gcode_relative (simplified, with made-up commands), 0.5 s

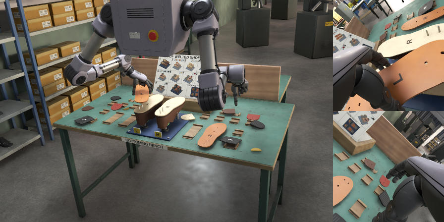R 306 -289 220, 16 0 -99, 97 18 16, 83, tips 15 -2 125, 25 96 126, 5 96 125, -11 40 66, -27 38 59. L 301 282 195, 5 2 -100, -54 84 0, 86, tips 15 5 125, 25 -94 126, 5 -98 125, -12 -43 55, -28 -40 51. Base. Camera -1195 -690 837, 80 44 -40, 45 -89 -7

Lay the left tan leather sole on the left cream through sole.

T1 G91 G1 X0.0 Y0.0 Z0.0 A0.0 B0.0 C0.0 S83.2
T2 G91 G1 X8.0 Y-32.6 Z-4.0 A0.2 B-0.3 C-24.6 S70.7
